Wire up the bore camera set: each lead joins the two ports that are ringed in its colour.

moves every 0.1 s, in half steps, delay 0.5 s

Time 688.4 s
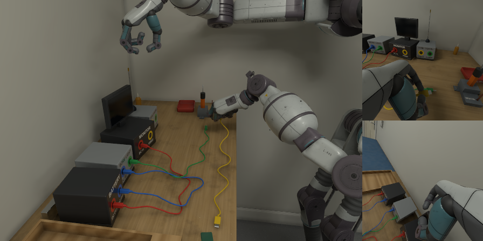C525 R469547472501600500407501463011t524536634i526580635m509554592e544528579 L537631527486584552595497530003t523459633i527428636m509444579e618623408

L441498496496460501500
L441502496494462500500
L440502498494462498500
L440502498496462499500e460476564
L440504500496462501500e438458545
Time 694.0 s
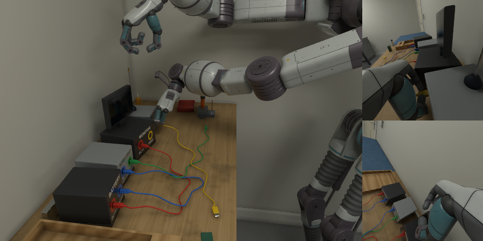C525 R469547472501600500407501463011t524536634i526580635m509554592e544528579 L470637525461592496506507600003t523460634i527428636m509444578e569572474

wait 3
Lt504486494i503514492
Lt500499499i500502499
Lt500501500i499500500
Li499499500
Lt500501500i500499500
Lt500501500i500498500
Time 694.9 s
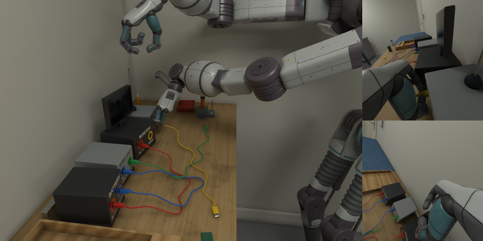C525 R469547472501600500407501463011t524536634i526580635m509554592e544528579 L470637525461592496506507600003t524460634i527428636m509444578e569572474

Lt500505500i499495500
Lt501508501i499490499m500501506
Lt501505500i499493499m500501507
Lt501500500i500496499m500500507
L498500499t500497499m500500508
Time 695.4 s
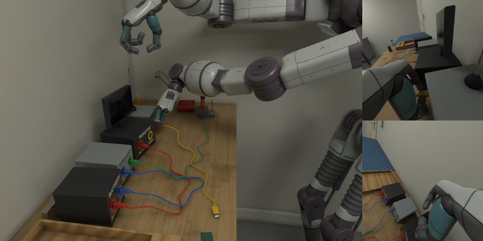C525 R469547472501600500407501463011t524536634i526580635m509554592e544528579 L470637525461592496506507600006t523462634i527426637m509444578e569572474

L496502501m499500507
L496502501e495488503
Lt500499500m500500502e492486498
L499498498i500501499
L505494497e490494483
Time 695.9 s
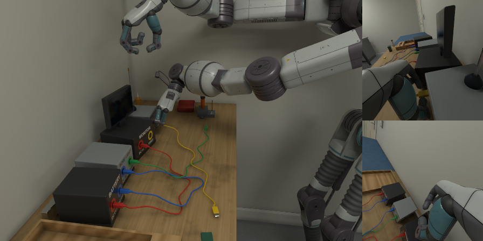C525 R469547472501600500407501463011t524536634i526580635m509554592e544528579 L470637526461592495505507600013t524466633i526418635m509446589e570572474

L514488495i500501500e487492472
L522486496e487494463
L524488494e490500466
L522494496
L511498497
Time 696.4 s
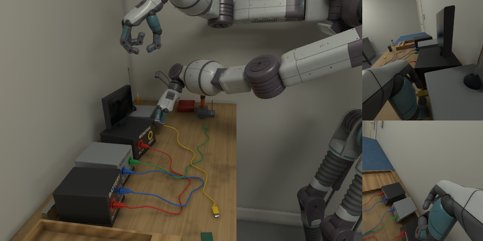C525 R469547472501600500407501463011t524536634i526580635m509554592e544528579 L470636526461592495505507600012t524465633i526419635m509446592e568570474

hold
hold
hold
hold
L521488497500504500500
